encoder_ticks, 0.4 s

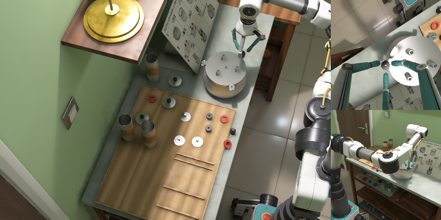R joints 87 98 -67 100 -86 103 157, 370 -542 152, 0 0 -100, 90 44 0, 35, tips 0 -24 200, 20 12 199, -20 12 200. Torso joints 279. Base. Camera 287 607 1747, 17 -44 -88, -96 -29 -4
3036,3165,1281,3191,1064,3225,3831,35,0,-24,200,20,12,199,-20,12,200,279,0,0,2048

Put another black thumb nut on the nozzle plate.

3048,3074,1348,3246,1088,3301,3486,38,0,-26,200,22,13,199,-21,13,199,279,0,0,2048
